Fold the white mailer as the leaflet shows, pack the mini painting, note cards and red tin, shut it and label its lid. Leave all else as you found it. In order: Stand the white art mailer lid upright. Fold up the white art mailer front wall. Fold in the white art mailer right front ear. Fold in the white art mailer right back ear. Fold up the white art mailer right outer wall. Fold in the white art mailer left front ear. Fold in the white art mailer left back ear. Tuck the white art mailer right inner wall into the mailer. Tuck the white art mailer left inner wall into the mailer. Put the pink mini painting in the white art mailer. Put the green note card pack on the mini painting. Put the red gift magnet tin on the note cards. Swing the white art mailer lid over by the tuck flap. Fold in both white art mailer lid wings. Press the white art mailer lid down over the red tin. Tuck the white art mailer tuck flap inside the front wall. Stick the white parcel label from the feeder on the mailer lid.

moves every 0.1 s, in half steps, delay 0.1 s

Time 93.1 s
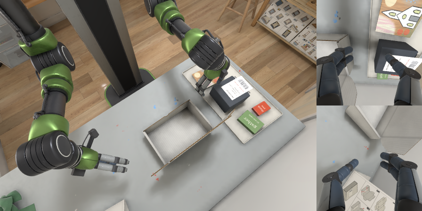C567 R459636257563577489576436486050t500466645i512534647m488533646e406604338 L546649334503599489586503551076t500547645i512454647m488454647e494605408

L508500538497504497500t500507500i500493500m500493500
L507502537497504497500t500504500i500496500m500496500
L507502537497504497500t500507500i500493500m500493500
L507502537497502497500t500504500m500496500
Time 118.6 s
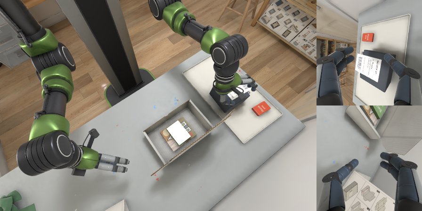C567 R459637257563577489576436486050t500466645i512534647m488533646e406605338 L574644320568573498436558449071t500545645i512456646m488456647e500604403

L570510500460412526500t500499500i500501500m500501500
L571512497462412527500
L571514497461412529500t500501500i500500501m500501500
L572516495463412529500t500499500
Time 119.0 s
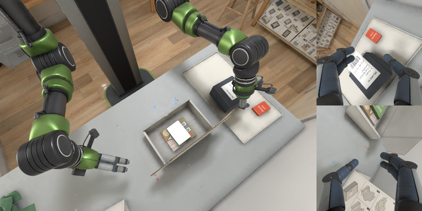C567 R459637257563577489576436486050t500466645i512534647m488533646e406605338 L585646320555583511463536415068t500543645i512458646m488458647e506602398

L574516495463412529500t500499500i500501500
L574518495463412529500
L574520495463412529500
L574524495463414529500
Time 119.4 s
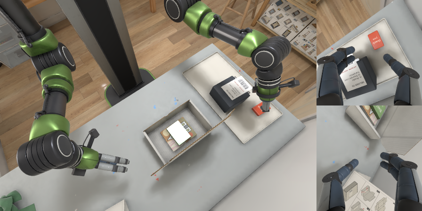C567 R459637257563577489576436486050t500466645i512534647m488533646e406605338 L596649320534593516504515401067t500542645i512459647m488459647e515598392

L569532496465418528500
L555554496473436522500
L537574500481454516500
L520566501
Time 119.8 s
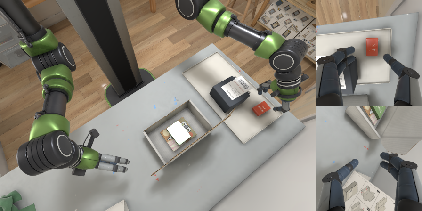C567 R459637257563577489576436486050t500466645i512534647m488533646e406605338 L606655319515598509542502410066t500542645i512459647m488459647e525592388

L508540502493488502500
hold
hold
L498500501
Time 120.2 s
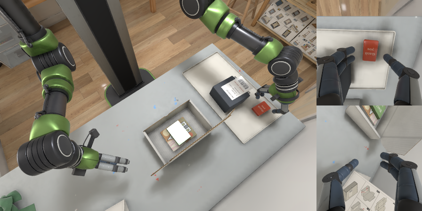C567 R459637257563577489576436486050t500466645i512534647m488533646e406605338 L607662319512599507550500413066t500542645i512459647m488459647e528590386

hold
L500504500
L499522498
L497544495500502500500
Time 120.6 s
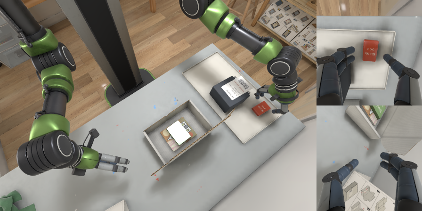C567 R459637257563577489576436486050t500466645i512534647m488533646e406605338 L608663319512599507550500413066t500542645i512459647m488459647e528590387

L497556497
L496556499
L498540501
hold
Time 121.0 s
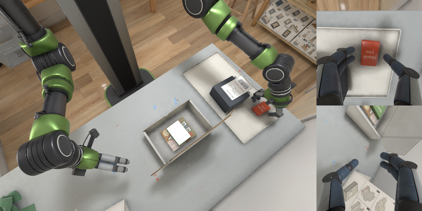C567 R459637257563577489576436486050t500466645i512534647m488533646e406605338 L607671318512599507549500413066t500542645i512459647m488459647e531587384

hold
Lt500496500i500504500m500504500
Lt500488500i500512500m500512500
Lt500488500i500512500m500512500
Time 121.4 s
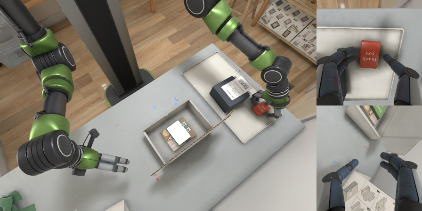C567 R459637257563577489576436486050t500466645i512534647m488533646e406605338 L607673318512599507549500413063t500541646i512460647m488460647e532586383

Lt500488500i500512500m500512500
Lt500497500i500502500m500502500
Lt500492498i500506499m500506499
Lt500486496i500511497m500510497
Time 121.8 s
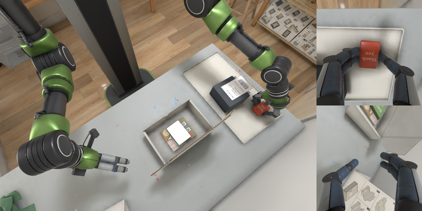C567 R459637257563577489576436486050t500466645i512534647m488533646e406605338 L607673318512599507549500413043t500530646i512470647m488470647e532586383

Lt500482494i500514496m500514496
Lt500484495
Lt500484496i500515497m500514497
Lt500484496
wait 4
L498498501
hold
hold
L496468501
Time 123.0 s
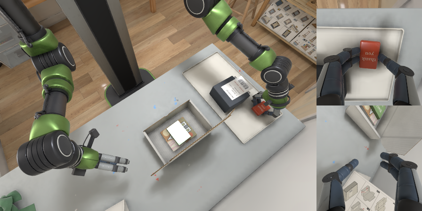C567 R459637257563577489576436486050t500466645i512534647m488533646e406605338 L607673318512599507549500413040t500528645i512472647m488472646e532586383

L492438500499502502500
L470408496496514505500
L444394493494526509500
L414394495491540510500
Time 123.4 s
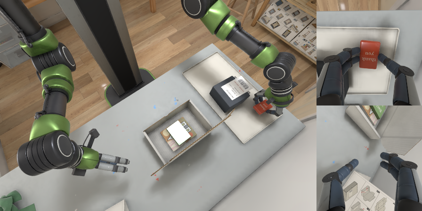C567 R459637257563577489576436486050t500466645i512534647m488533646e406605338 L606666317511599506547500412040t500528645i512472647m488472646e529589386

L395402498489548509500
L378420508490554508500
L366436513489560503500
L357454517490562499500
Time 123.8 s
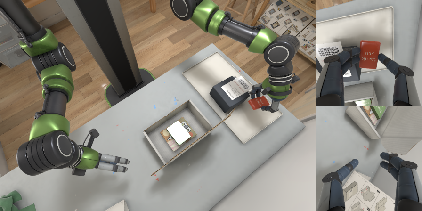C567 R459637257563577489576436486050t500466645i512534647m488533646e406605338 L592651316507600499527497404039t500528645i512472647m488472646e519596393

L351466515490564497500
L347476508491564494500
L347484498492564492500
L349490482494564490500
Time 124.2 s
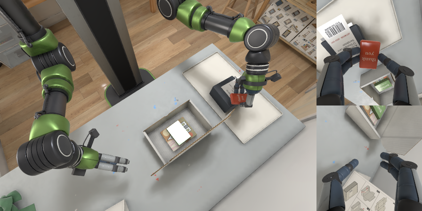C567 R459637257563577489576436486050t500466645i512534647m488533646e406605338 L570645318508599491494492401039t500528645i512472647m488472646e507603402

L352494466496564491500
L356496450500562492500
L359498439502560492500
L366500430504558493500
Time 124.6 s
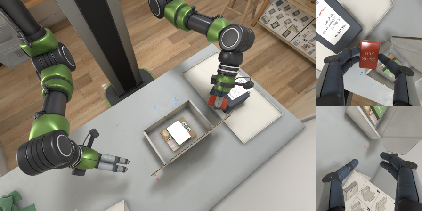C567 R459637257563577489576436486050t500466645i512534647m488533646e406605338 L547643314509599486461491409040t500528645i512472647m488472646e499605407

L369506425505556495500
L371518426507554496500
L376534431507552496500
L390550439507546496500
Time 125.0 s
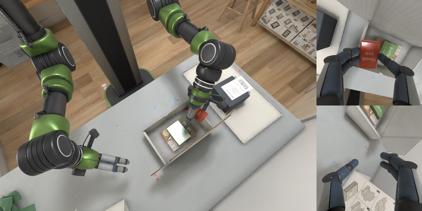C567 R459637257563577489576436486050t500466645i512534647m488533646e406605338 L527644302509599486435496424039t500528645i512472647m488472646e498604401

L411564447507538498500
L445578460504524499500
L475584470
L494574484500506500500
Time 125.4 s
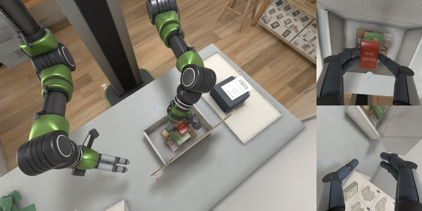C567 R459637257563577489576436486050t500466645i512534647m488533646e406605338 L512654293508599489420500440039t500528645i512472647m488472646e496602392

L500558494
L500534500
hold
hold
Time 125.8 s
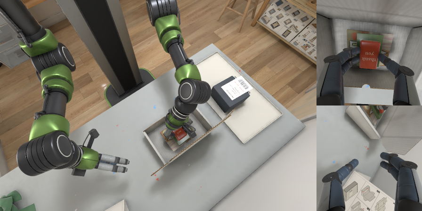C567 R459637257563577489576436486050t500466645i512534647m488533646e406605338 L511664290508599489418500442039t500528645i512472647m488472646e497601390

hold
hold
R531480517490516491500 Lt500492498i500507498m500507498
R561460533482530483500 L499498502t500499500i500501500m500501500
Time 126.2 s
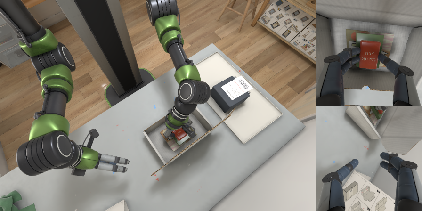C567 R459637257563577489575436486050t500466645i512534647m488533646e406605338 L511665290508599489418500442040t500528645i512472647m488472646e497601390

R588444549479542478500 L499482502t500502500i500498500m500498500
R600436552482546481500 L498460506t500503500i500497500m500497500
R604434551488546482500 L492438514t500503500i500496500m500496500
R607434550492546485500 L491426525498502501500t500500499i500499500m500499500
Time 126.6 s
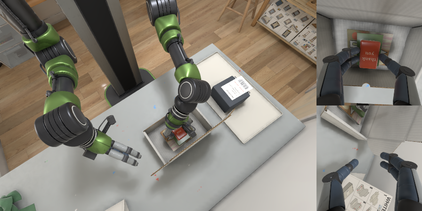C567 R472629263565568468565427478050t500466645i512534647m488533646e405606346 L511662291508599489418500442045t500531645i512469647m488469646e497601390

R607432550494546484500 L521432539484514500500t500505500i500495500m500495500
R607432550494546484500 L561442550469528498500t500504500i500497500m500497500
R604432551495546482500 L594452557457538497500t500504501
R606434552493546481500 L610456561452542495500t500500501i500501500m500501500
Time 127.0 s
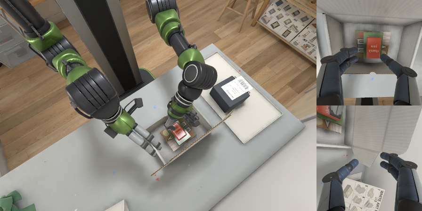C567 R488618269560562449552422466050t500466645i512534647m488533646e408606347 L515651296507597479414496450052t500535645i512466647m488466646e496603396

R606432552493546479500 L616458561448542492500i500501500m500501500
R600436550495544482500 L616460561448540492500t500499500m500500501
R573452536495534486500 L617460557445538489500t500495499i500504500m500504500
L617460548443538489500t500497500i500503500m500503500
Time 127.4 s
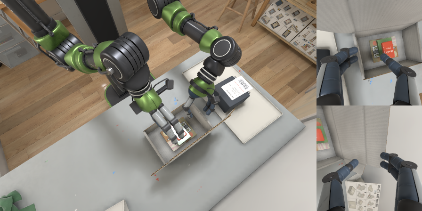C567 R504608277551554433535416458050t500466645i512534647m488533646e416605346 L533645305503588452405488472052t500535646i512466647m488466647e498605406

R514488510 L619460536438538485500t500493499i500505499m500506499
L619460520434538482500t500498500i500503500m500503500
L618460495433538480500t500495499i500504499m500504499
L611464474435536480500t500501500i500500501m500501500
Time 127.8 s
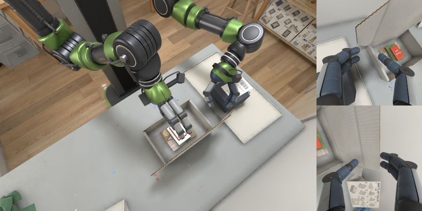C567 R508606278548553430530415457050t500466645i512534647m488533646e420604346 L551639309496568426401490496042t500529645i512471646m488471646e504605408

L580472472452526485500
L546482482472514490500t500502501m500499501
hold
L502494499
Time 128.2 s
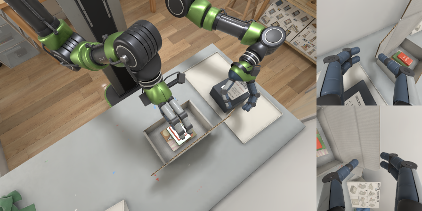C567 R508606278548553430531415457050t500466645i512534647m488533646e420604346 L564635305489548413401499512042t500530645i512470647m488471647e516600402

hold
hold
R512502480
R525502461t500501500i500499500
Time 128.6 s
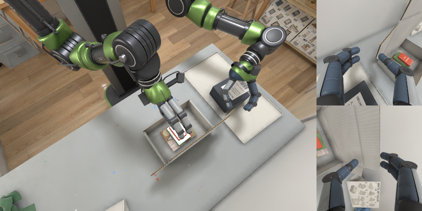C567 R508606278548553430531415457050t500466645i512534647m488533646e420604346 L564634305490547412401500512043t500530646i512470647m488471647e517600402

R533504449m500499500
R533506449t500503500i500497500m500497500
R523508461t500506499i500495499m500496500
R513510475t500503500i500496500m500497500
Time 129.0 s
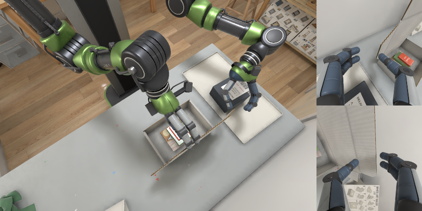C567 R513607271548553430531415457047t500467645i512532647m488532646e424602343 L564634305490547413401500512043t500530646i512470647m488471647e517600402

R505514489t500505499i500495499m500496499
R501514496t500512497i500490498m500490498
R501516498t500501500i500499500m500499500
R500516500t500508499i500493499m500494500
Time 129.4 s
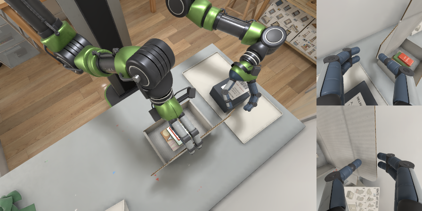C567 R514609269548553430531415457032t500476644i512525646m488525645e426601341 L564634305490547413401500512043t500530646i512470647m488471647e517600402

R497514503497500497500t500499502i500499501m500500501
R492510508493500494500t500502500i500498500m500498500
R488508513491500494500t500511497i500491498m500490498
R488506515489500493500t500503501i500496501m500496501
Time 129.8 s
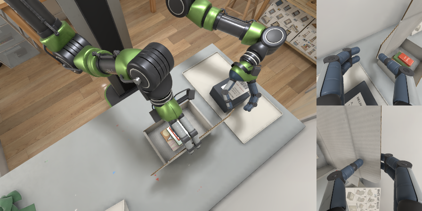C567 R514611269549551429529414459029t500477645i512523646m488524646e425602342 L564634305490547413401500512043t500530646i512470647m488471647e517600402

R487506517488500491500i500497501m500497501
R487510517486500490500t500500501i500499500m500499500
R485510517484500489500t500513494i500489496m500489496
R485512519482500489500t500525487i500480491m500480492
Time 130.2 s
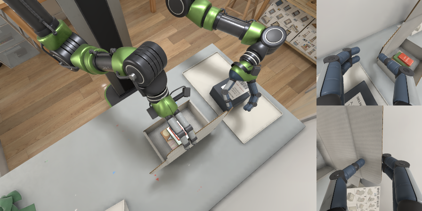C567 R513612271551544426525410464021t500482645i512520646m488520646e420604346 L564634305490547413401500512043t500530646i512470647m488471647e517600402

R485512519481500487500t500525486i500479491m500480491
R484514521481500487500t500520490i500479492m500480492
R485514519479500484500t500514494i500480492m500481492
R485516519478500484500i500480492m500481492
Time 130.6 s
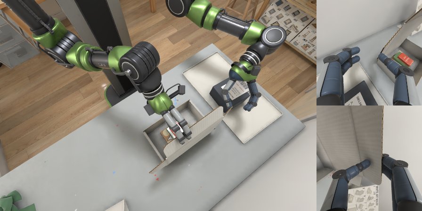C567 R511614274553534423519406472001t500495638i512513644m488513644e413606350 L564634305490547412401500512043t500530646i512470647m488471647e517600402

R487518517472500482500i500480491m500480492
R488520515466500478500t500514494i500480491
R488522515465500476500
R488524515463500475500i500479490m500480490
